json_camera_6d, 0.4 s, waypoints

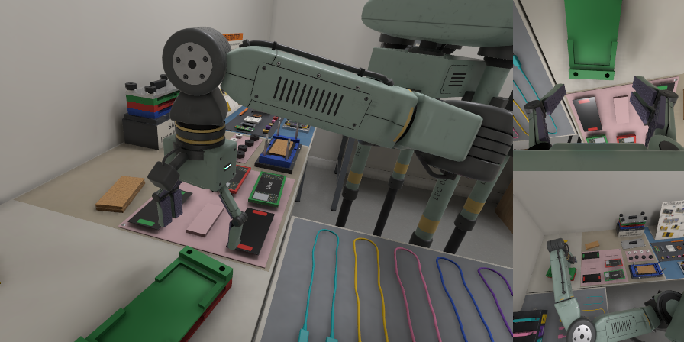R -85 89 448, -9 88 47, -89 -28 35, 104. Base. Camera 381, 9 -88 -46
{"arm": {"position": [-0.085, 0.089, 0.448], "rotation": [-0.442, 0.390, -0.808, -0.893, -0.277, 0.355], "gripper": 0.104}, "base": [0.000, 0.000, 0.000]}

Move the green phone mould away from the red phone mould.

{"arm": {"position": [-0.122, 0.151, 0.374], "rotation": [-0.475, 0.366, -0.801, -0.875, -0.294, 0.385], "gripper": 0.104}, "base": [0.000, 0.000, 0.000]}
